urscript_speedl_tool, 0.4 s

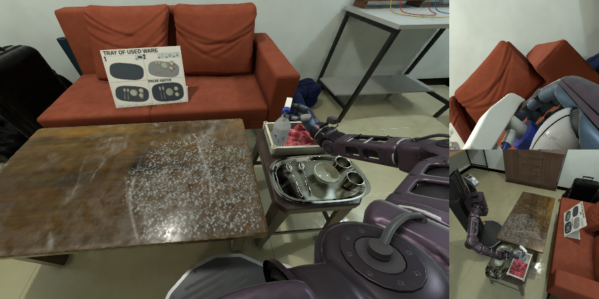R 245 387 536, -90 0 44, 44 0 90, 52, tips 13 2 105, 18 63 106, 4 71 105, -11 71 102, -23 63 92. Base. Head -24 49. Camera 572, 0 75 66, 100 0 0

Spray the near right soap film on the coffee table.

speedl(in_tool([-0.012, -0.002, -0.003, 0.00, -0.02, 0.00]), a=5)
rq_move(93)
set_thumb([0.008, -0.035, 0.000])
set_index([0.002, 0.016, 0.002])
set_middle([0.000, 0.010, 0.000])
set_ring([-0.001, 0.007, 0.000])
set_little([0.000, 0.003, 0.000])
set_base([0.000, 0.000, 0.000])
set_head([0.00, 0.00])
